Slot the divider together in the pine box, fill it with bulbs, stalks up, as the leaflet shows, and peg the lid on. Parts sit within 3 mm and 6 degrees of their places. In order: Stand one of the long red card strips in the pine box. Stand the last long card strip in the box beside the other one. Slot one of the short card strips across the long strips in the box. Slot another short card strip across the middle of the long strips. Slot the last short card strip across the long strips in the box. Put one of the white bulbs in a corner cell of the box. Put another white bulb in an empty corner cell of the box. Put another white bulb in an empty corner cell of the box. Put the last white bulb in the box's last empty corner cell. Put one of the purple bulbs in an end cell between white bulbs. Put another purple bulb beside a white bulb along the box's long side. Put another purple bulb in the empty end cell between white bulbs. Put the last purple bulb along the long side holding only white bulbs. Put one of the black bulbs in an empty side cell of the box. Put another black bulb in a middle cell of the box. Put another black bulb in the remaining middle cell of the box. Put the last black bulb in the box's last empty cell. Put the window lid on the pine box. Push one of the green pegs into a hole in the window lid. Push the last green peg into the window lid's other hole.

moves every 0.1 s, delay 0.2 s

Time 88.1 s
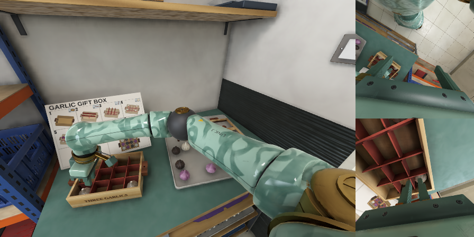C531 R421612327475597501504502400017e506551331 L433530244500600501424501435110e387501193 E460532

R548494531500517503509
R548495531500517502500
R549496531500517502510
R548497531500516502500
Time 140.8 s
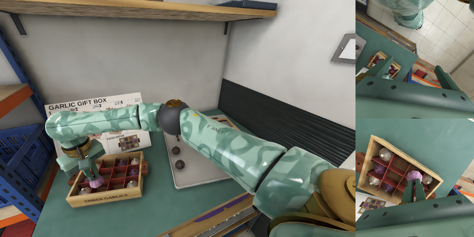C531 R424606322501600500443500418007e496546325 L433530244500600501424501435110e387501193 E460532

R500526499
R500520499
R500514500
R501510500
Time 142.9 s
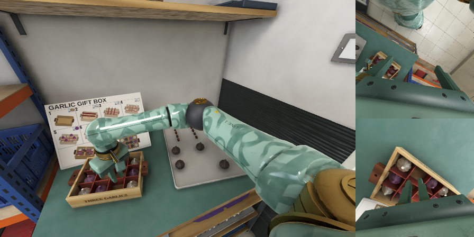C531 R447611328495600502450500413017e523548339 L433530244500600501424501435110e387501193 E460532

R557496514501494502517
R557496514501494501500
R556497513501494501500
R557499514501493502500
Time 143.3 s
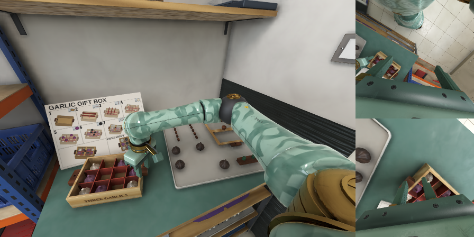C531 R469609334491600503458499409036e549547342 L433530244500600501424501435110e387501193 E460532

R557500514501493502500
R557501514500494502500
R556501513500494501500
R556502513501494502500
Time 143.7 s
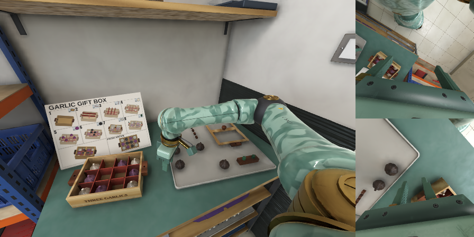C531 R492608340488599504467500406036e575547336 L433530244500600501424501435110e387501193 E460532

R556503513501494502500
R556504514501494502500
R556505514500494502500
R555505513500494502500
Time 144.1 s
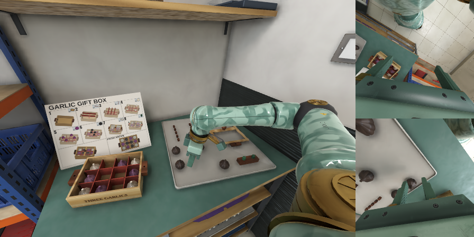C531 R516610346484599504475500403036e596545323 L433530244500600501424501435110e387501193 E460532

R555504513501494502500
R554504512501494502500e525494468
R546504511501495502500e518498474
R533503508
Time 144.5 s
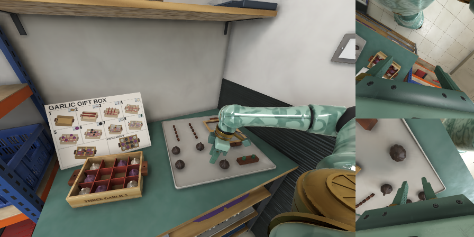C531 R539612352480598503484500401036e609541309 L433530244500600501424501435110e387501193 E460532

R519502504500498500500
R507501502
R501501500
hold
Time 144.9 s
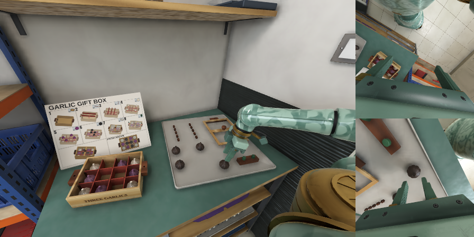C531 R551613355478598502488500401036e612541304 L433530244500600501424501435110e387501193 E460532

hold
hold
R499506499500500500488
R498512499
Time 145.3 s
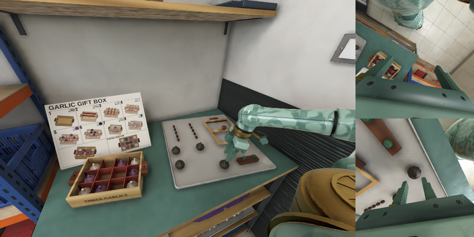C531 R551613355478598502488500401036e612541304 L433530244500600501424501435110e387501193 E460532

R498515499
R499513499
R500509500
R500505500
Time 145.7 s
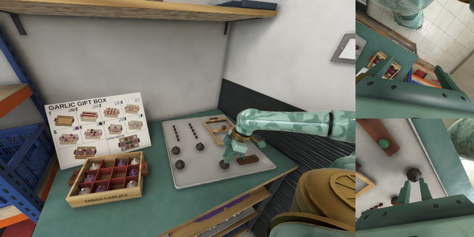C531 R550619355478598502488500401024e611541306 L433530244500600501424501435110e387501193 E460532

R500502499
hold
hold
R500500500500500500476
